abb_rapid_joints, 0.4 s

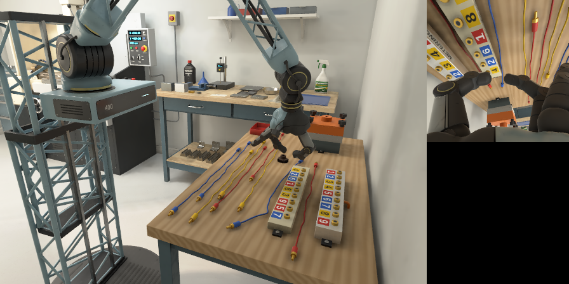R joints 22 51 38 106 -24 29 -131, 711 156 983, 3 29 -96, -91 39 9, 24, tips 0 -25 158, 30 123 158, 0 22 160, -30 124 157. Torso joints 649. Base. Camera 775 -762 1350, -32 88 -35, 94 34 0
MoveAbsJ [21.6,50.9,38.0,105.8,-24.2,29.3,-131.1], vmax, fine, tool0;
g_MoveTo 23.6;
Set_thumb [0.0,-24.6,158.2];
Set_index [30.3,123.5,158.1];
Set_middle [0.0,22.3,160.2];
Set_ring [-30.3,124.4,157.0];
Set_torso [649.5];
Set_base [0.0,0.0,0.0];

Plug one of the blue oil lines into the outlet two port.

MoveAbsJ [17.6,54.9,39.6,104.5,-20.4,18.9,-123.6], vmax, fine, tool0;
g_MoveTo 23.1;
Set_thumb [0.0,-24.5,158.3];
Set_index [30.3,125.2,157.0];
Set_middle [0.0,22.4,160.5];
Set_ring [-30.3,124.4,157.4];
Set_base [0.2,0.0,0.0];
